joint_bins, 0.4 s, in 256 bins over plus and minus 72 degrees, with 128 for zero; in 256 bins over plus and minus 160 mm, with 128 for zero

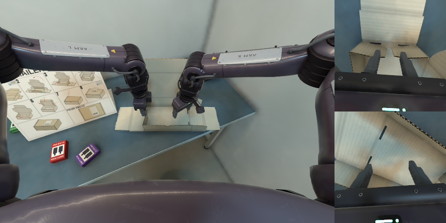R joints 100 23 -117 95 -61 5 126, 491 -72 860, 6 8 -99, -58 82 3, 76. L joints 104 25 -119 95 -65 10 69, 490 110 879, 1 -1 -100, 100 0 1, 41. Torso joints 713. Base. Head 0 56. Camera 121 0 1412, 56 0 -83, 0 -100 0

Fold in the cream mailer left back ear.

145 158 120 159 134 134 74 65 128 128 128 128 128 128 128 102 128 128 128 128 128 128
